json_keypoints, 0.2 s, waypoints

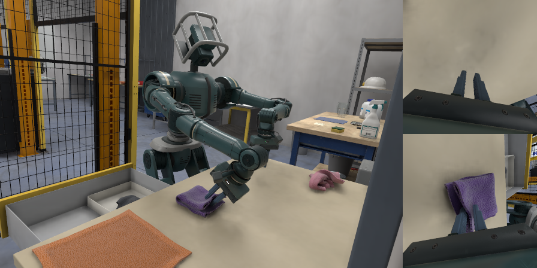R 522 -298 187, -57 -12 -81, -80 -17 58, 16. L 442 70 208, 1 0 -100, -54 -84 -1, 18. Base. Camera 1024 -820 568, -72 65 -24, 66 75 8
{"right": {"points": [590.5, -283.4, 284.1, 536.4, -294.7, 176.1, 507.8, -300.8, 197.0]}, "left": {"points": [440.9, 69.3, 328.2, 431.5, 53.6, 208.0, 452.0, 85.7, 208.3]}, "base": [0.0, 0.0, 0.000]}

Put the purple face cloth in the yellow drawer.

{"right": {"points": [591.5, -282.2, 285.1, 537.4, -293.6, 177.1, 508.8, -299.8, 198.1]}, "left": {"points": [440.8, 69.5, 328.3, 431.4, 53.8, 208.2, 451.9, 85.8, 208.4]}, "base": [0.2, -0.1, 0.000]}
